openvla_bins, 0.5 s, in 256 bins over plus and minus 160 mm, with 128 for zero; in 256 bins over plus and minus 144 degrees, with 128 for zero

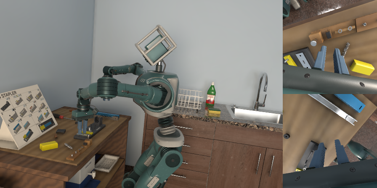R -254 36 1786, -9 98 18, 84 -2 53, 25. L -322 204 1334, -9 98 20, -67 9 -73, 19. Base. Camera 577, 9 -98 -19

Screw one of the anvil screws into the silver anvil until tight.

128 128 128 128 128 128 57 126 165 60 130 105 123 44 128 128 128
